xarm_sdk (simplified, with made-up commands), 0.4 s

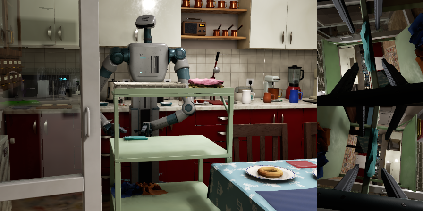R 412 -218 797, 93 37 -6, 7 0 100, 68. L 414 -96 796, 95 -31 -6, -6 0 -100, 72. Base. Camera 2793 -467 1301, -97 20 -12, 20 98 1
right.set_servo_cartesian([412.1, -217.7, 796.8, 93.5, -1.4, 111.4])
right.set_gripper_position(448)
left.set_servo_cartesian([413.5, -95.9, 796.3, -93.5, -1.1, -108.0])
left.set_gripper_position(478)
base.move(0.0, 0.0, 0.0)

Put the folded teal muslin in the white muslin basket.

right.set_servo_cartesian([408.4, -217.7, 806.3, 93.9, -1.6, 111.1])
right.set_gripper_position(357)
left.set_servo_cartesian([410.4, -96.1, 806.0, -94.1, -1.1, -107.9])
left.set_gripper_position(372)
base.move(0.0, 0.1, 0.0)
